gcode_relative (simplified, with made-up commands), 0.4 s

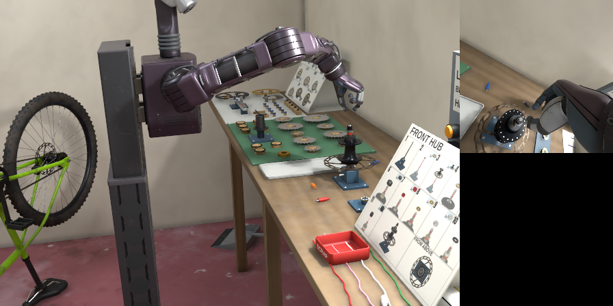R 567 -89 241, -2 11 -99, 98 -21 -4, 6, tips 13 25 103, 14 51 103, 5 36 61, -8 34 55, -18 33 49. Base. Camera -22 -1746 673, 12 94 -30, 99 -15 -6

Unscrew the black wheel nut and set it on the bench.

G91 G1 X0.2 Y2.5 Z-33.9 A-5.2 B-0.6 C-23.3 S20.1
M100 (thumb) 0.4 1.4 0.2
M100 (index) -0.1 0.1 0.5
M100 (ring) 0.0 0.8 -0.1
